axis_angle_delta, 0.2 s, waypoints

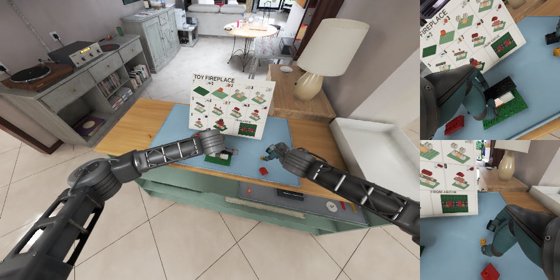R 643 -175 59, 20 37 -91, 88 -48 0, 25, tips 15 19 124, 15 75 125, 6 44 74, -10 40 66. L 617 52 60, 0 -1 -100, -100 1 0, 15, tips 18 -26 107, 17 -68 107, 7 -45 63, -10 -42 56. Base. Camera 234 16 617, 61 13 -78, 21 -98 0

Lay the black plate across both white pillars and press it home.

right position: 0.0 0.0 0.0; gripper: 2.5; thumb: 0.0 0.0 0.0; index: 0.0 0.0 0.0; middle: 0.0 0.0 0.0; ring: 0.0 0.0 -0.1
left position: 0.0 0.0 -0.2; rotation: -0.24 0.61 -0.76 0.3; gripper: 0.0; thumb: 0.1 -1.3 -0.5; index: 0.2 1.2 -0.5; middle: 0.0 0.0 0.0; ring: 0.0 0.0 0.0
base: 0.0 0.0 0.0
